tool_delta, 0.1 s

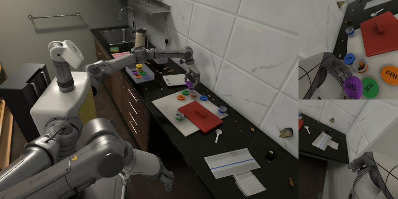R 12 539 298, 0 100 0, 100 0 0, 104, tips 9 -10 133, 25 112 135, 6 113 135, -11 113 131. L 339 763 1200, -17 98 7, -85 -18 50, 49, tips 13 -15 134, 26 -81 136, 6 -80 136, -11 -47 60. Base. Camera 855, 2 61 79, 100 -4 0

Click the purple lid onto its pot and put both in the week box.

R500500501500500500500i500500500 L467487504498498498485t501486499i499507499m500506499r500501500 B500500500
